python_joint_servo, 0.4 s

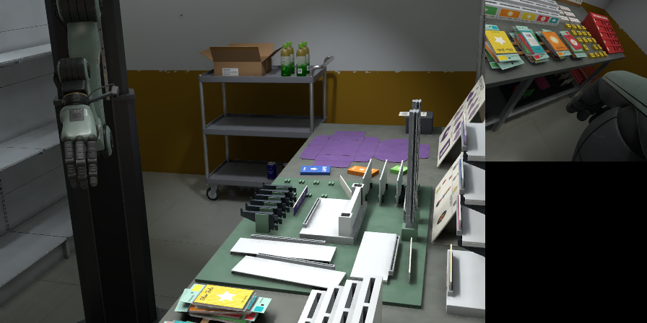R joints 4 0 142 2 -106 -2, 480 1 253, 0 0 -100, 100 0 0, 115, tips 19 -13 148, 27 125 149, 5 126 150, -16 126 145. Torso joints 726. Base. Camera 1948 112 705, -94 17 -30, 19 98 -5
arm.servo_j([0.066, 0.006, 2.487, 0.041, -1.848, -0.041])
arm.gripper.move(0.115)
arm.move_thumb(0.019, -0.013, 0.148)
arm.move_index(0.027, 0.125, 0.149)
arm.move_middle(0.005, 0.126, 0.150)
arm.move_ring(-0.016, 0.126, 0.145)
torso.move(0.726)
base.move(0.000, 0.000, 0.000)

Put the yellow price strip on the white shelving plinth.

arm.servo_j([0.063, 0.005, 2.488, 0.039, -1.848, -0.039])
base.move(0.078, 0.008, 0.208)
